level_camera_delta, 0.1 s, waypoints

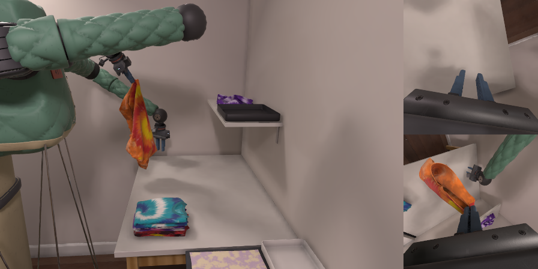R -340 135 1431, 38 79 48, -15 -47 87, 2. L -243 577 1691, 0 100 0, -87 0 49, 26. Base. Camera 1472, 1 27 96, 100 -2 0

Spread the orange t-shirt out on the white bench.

R500514500500500500498 L500500500500500500500 B500499500
